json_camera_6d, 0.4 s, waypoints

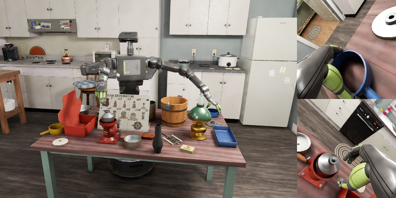R -309 15 1529, 0 96 28, -2 28 -96, 47, tips 15 16 124, 24 78 125, 6 78 125, -10 40 64, -22 40 58. L 590 119 2009, -1 96 30, -80 -18 57, 96, tips 15 25 116, 21 -113 121, 4 -109 124, -12 -110 120, -29 -107 101. Base. Camera 748, 1 -95 -30
{"right": {"position": [-0.309, 0.015, 1.529], "rotation": [1.000, 0.011, -0.020, -0.022, 0.277, -0.961], "gripper": 0.047, "thumb": [0.015, 0.016, 0.124], "index": [0.024, 0.078, 0.125], "middle": [0.006, 0.078, 0.125], "ring": [-0.010, 0.040, 0.064], "little": [-0.022, 0.040, 0.058]}, "left": {"position": [0.590, 0.119, 2.009], "rotation": [-0.598, 0.234, -0.767, -0.801, -0.181, 0.570], "gripper": 0.096, "thumb": [0.015, 0.025, 0.116], "index": [0.021, -0.113, 0.121], "middle": [0.004, -0.109, 0.124], "ring": [-0.012, -0.110, 0.120], "little": [-0.029, -0.107, 0.101]}, "base": [0.000, 0.000, 0.000]}

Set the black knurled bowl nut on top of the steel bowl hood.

{"right": {"position": [-0.373, -0.006, 1.612], "rotation": [0.994, -0.029, 0.108, 0.112, 0.289, -0.951], "gripper": 0.047, "thumb": [0.015, 0.017, 0.124], "index": [0.024, 0.078, 0.125], "middle": [0.006, 0.078, 0.125], "ring": [-0.010, 0.040, 0.065], "little": [-0.021, 0.039, 0.059]}, "left": {"position": [0.589, 0.119, 2.009], "rotation": [-0.598, 0.235, -0.766, -0.801, -0.182, 0.570], "gripper": 0.096, "thumb": [0.015, 0.006, 0.123], "index": [0.021, -0.100, 0.125], "middle": [0.004, -0.104, 0.125], "ring": [-0.012, -0.105, 0.122], "little": [-0.028, -0.103, 0.104]}, "base": [0.000, 0.000, 0.000]}
